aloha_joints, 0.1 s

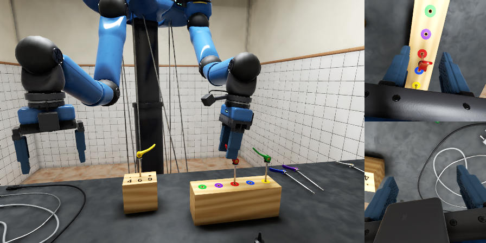R joints 34 20 94 0 -113 -34, 466 -473 214, 0 0 -100, 0 -100 0, 94. L joints -26 44 49 9 -93 92, 604 -76 199, -7 -14 -99, -91 41 0, 46. Torso joints 830. Base. Camera 961 -455 389, -82 53 -21, 54 84 -1
[-0.451, 0.770, 0.856, 0.155, -1.623, 1.607, 0.49, 0.587, 0.346, 1.634, -0.002, -1.979, -0.590, 1.00, 0.830, 0.000, 0.000, 0.000]

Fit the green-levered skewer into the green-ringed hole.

[-0.450, 0.768, 0.863, 0.155, -1.628, 1.607, 0.49, 0.587, 0.346, 1.634, -0.002, -1.979, -0.590, 1.00, 0.830, 0.000, 0.000, 0.000]
